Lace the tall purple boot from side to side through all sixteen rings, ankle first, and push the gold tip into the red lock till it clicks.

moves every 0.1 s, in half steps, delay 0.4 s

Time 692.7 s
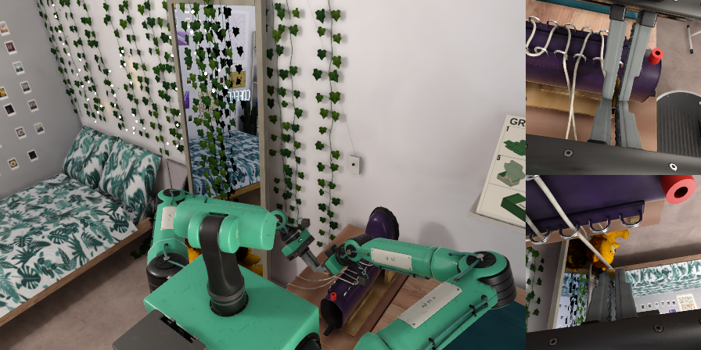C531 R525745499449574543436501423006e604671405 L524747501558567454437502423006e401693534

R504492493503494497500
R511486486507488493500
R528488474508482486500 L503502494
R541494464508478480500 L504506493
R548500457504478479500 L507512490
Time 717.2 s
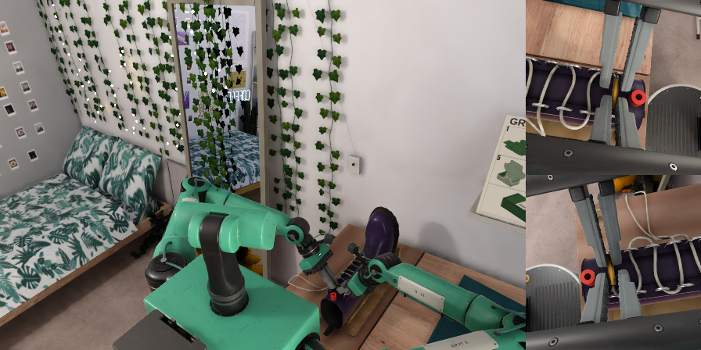C531 R539748479451576542564500577006e615691379 L535748483550577461436502423006e423684536

L497498497500500500507
hold
hold
R499498499500500497500 L500496500499500499500
R496500499491500489500 L499488499493500490500
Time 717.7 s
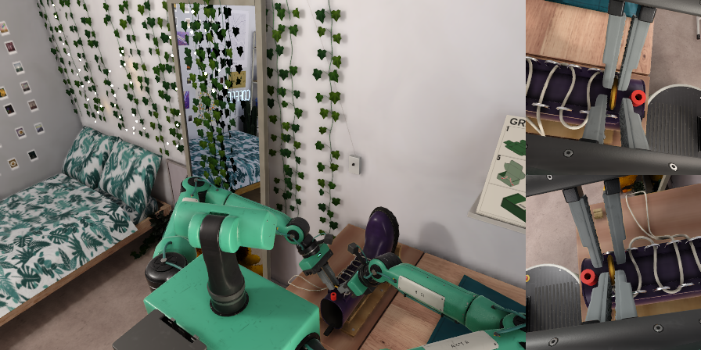C531 R539748479451576542564500577006e615691379 L535748483550577461437502423013e423684536

R496502499483500480500 L494482500486500480500
R494502500480500475500e485456555 L485490507480500475500
R497504500481502476500 L480500514480500475500
R500504500486502480500 L478510517483500480500
R500502500491500489500 L480514514490500487500
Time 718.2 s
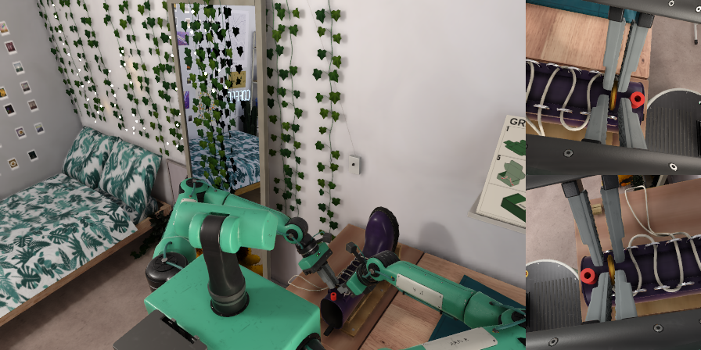C531 R539749479457582537564499577006e614687384 L534746483555571457436502423013e418688536

R494502500500500500500 L487518507499500496500
R490504504506500508500 L494518503503500503500
R487504507509500511500 L500516497506500508500
R485504510509500511500 L503510494509500511500e530474507
R483504512510500510500 L503506494510500513500
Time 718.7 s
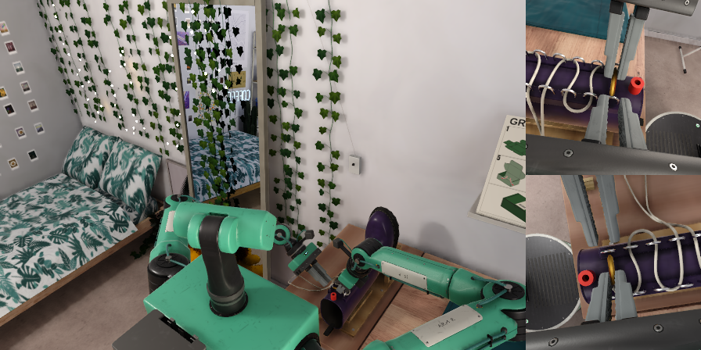C531 R537750480468590529565499576006e611681392 L529750487564557449437502423013e405700534

R486502509509500508500 L503502497509500511500
R493500504 L501500496506500506500
hold
R499498499
hold
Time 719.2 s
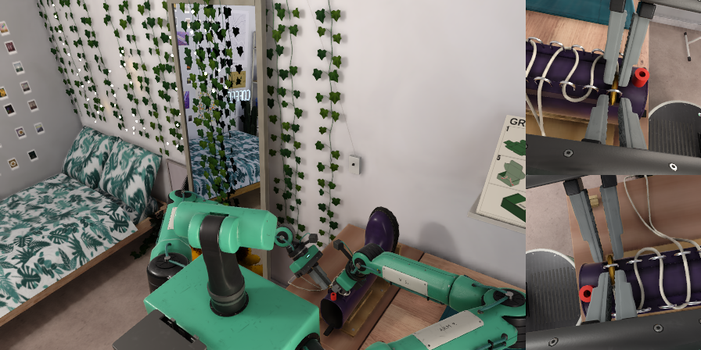C531 R534751483460585535565499576006e611686392 L530752487559566453437501423013e410694535

hold
hold
hold
R500498497
L500498497
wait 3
L500498497500500500487
hold
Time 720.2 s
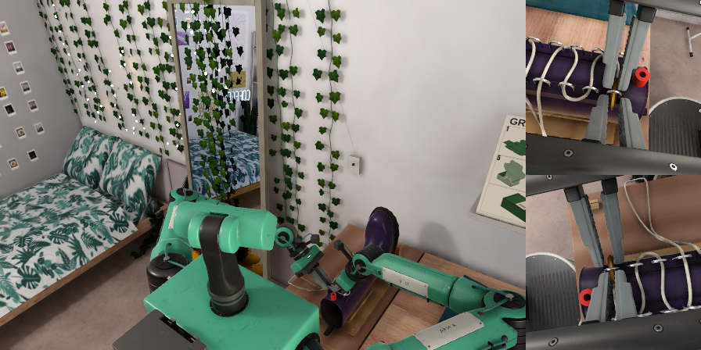C531 R534751483460585535565499576006e611686391 L530752487558567454437502423013e411694535

hold
hold
R501498499500500500510
R501498499500500500507
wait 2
R499494499 L493500504
